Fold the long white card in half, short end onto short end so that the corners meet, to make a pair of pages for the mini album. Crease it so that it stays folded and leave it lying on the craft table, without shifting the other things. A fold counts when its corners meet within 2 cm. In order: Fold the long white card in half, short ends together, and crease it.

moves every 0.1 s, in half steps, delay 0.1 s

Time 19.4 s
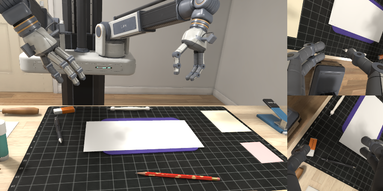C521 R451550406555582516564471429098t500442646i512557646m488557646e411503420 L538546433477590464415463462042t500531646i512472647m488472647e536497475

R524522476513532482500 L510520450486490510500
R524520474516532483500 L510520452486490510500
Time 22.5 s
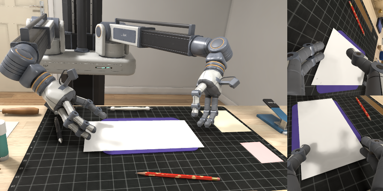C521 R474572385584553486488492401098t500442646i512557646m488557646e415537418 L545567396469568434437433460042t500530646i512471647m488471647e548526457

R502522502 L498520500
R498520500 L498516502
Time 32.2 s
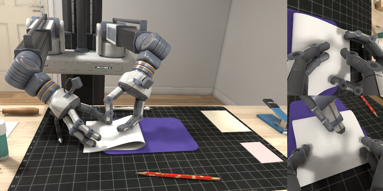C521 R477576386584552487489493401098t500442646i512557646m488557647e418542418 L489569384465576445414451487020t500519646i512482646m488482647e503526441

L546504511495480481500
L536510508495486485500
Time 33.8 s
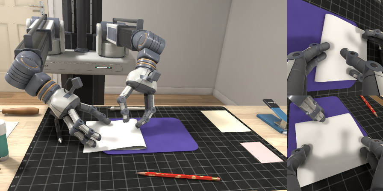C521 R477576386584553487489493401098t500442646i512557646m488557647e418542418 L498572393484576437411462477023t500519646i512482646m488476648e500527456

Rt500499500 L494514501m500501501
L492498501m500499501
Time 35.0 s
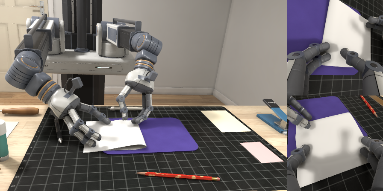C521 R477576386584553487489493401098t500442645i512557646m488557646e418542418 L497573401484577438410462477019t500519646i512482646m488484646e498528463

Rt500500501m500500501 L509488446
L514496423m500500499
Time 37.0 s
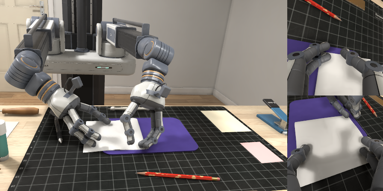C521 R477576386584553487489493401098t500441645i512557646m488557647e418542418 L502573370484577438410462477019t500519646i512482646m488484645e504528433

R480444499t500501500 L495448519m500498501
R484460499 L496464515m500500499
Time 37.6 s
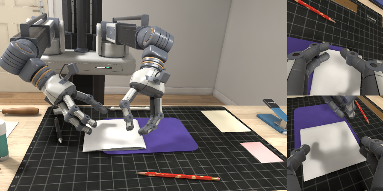C521 R474567385584553486489491401098t500442645i512557646m488557647e416534418 L501565373484577438411462476020t500519646i512482646m488482646e503521435

R485474509t500487500i500513500m500514500 L518470525t500514500i500486500m500487500
R474454512t500485500i500515500m500516500 L532448545t500519500i500481500m500481500
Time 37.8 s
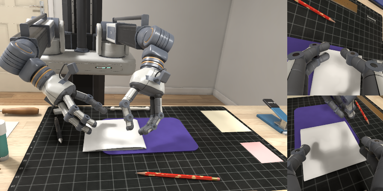C521 R474567385584553486489491401100t500441645i512558646m488557647e416534418 L502564373483577438411462476022t500520646i512481646m488481646e504520435

R468446513t500489500 L535440555
R469450511i500505500m500505500 L533444551
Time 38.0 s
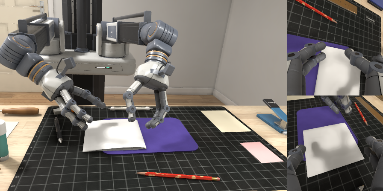C521 R471562386584553486489491401121t500430646i512569647m488569647e413530419 L505560378484577438411462476043t500531646i512471647m488471647e506516439

R471454511t500498500 L530450546
R476458512 L527454542
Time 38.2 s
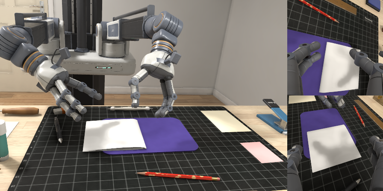C521 R468557387584553486489491401126t500426646i512573646m488574647e411526421 L508554383484577438411462477057t500538646i512464646m488464646e509512444

R479462509 L524460537t500501500
R481466507 L524462533
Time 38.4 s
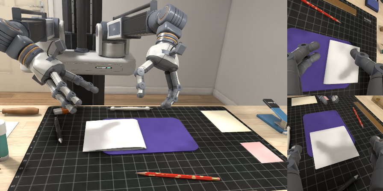C521 R466553388584553486489491401126t500425645i512574646m488574647e408522422 L511549387484577438411462476059t500538646i512463646m488462646e512508448

R481468507 L521466531
R483470507 L517468528
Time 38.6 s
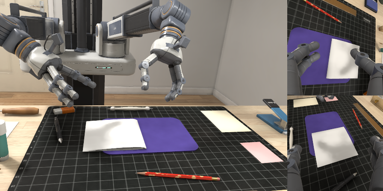C521 R464550389584553486489491401126t500425645i512574646m488574647e407520422 L514546391484577438411462476059t500539646i512463646m488462646e514505451

R485476509 L514472526
R489480506 L511478520
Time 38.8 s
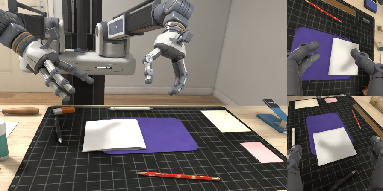C521 R462547390584553486489491401126t500425645i512574646m488574647e405517423 L516543394484577438411462477059t500539646i512463646m488462646e515502454

R494486503 L506486511
L503492504
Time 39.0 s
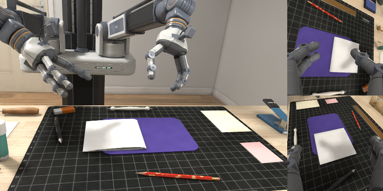C521 R461545390584553486489491401126t500425645i512574646m488574647e404516423 L517540396484577438411462476059t500539646i512463646m488462646e516500456

L500496502
hold
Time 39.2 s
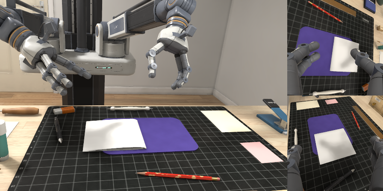C521 R460544390584553486489491401126t500425645i512574646m488574647e404515423 L518540396484577438411462476059t500539646i512463646m488462646e517500456

hold
R498498502
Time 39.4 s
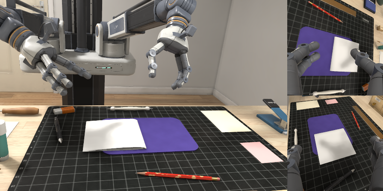C521 R460545390584553486489491401126t500425645i512574646m488574647e404515423 L518540396484577438411462476059t500539646i512463646m488462646e517500456

hold
hold
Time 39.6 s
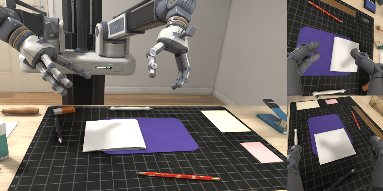C521 R460545390584553486489491401126t500425645i512574646m488574647e404515423 L518540396484577438411462476059t500539646i512463646m488462646e517500456

hold
hold
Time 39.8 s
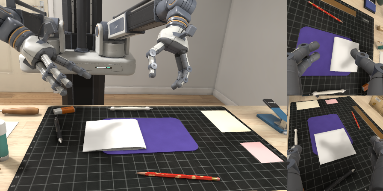C521 R460545390584553486489491401126t500425645i512574646m488574647e404515423 L518540396484577438411462476059t500539646i512463646m488462646e517500456

hold
hold
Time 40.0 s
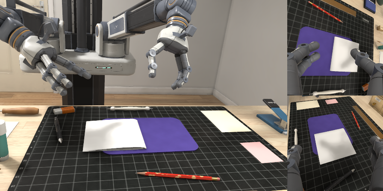C521 R460545390584553486489491401126t500425645i512574646m488574647e404515423 L518540396484577438411462476059t500539646i512463646m488462646e517500456

done
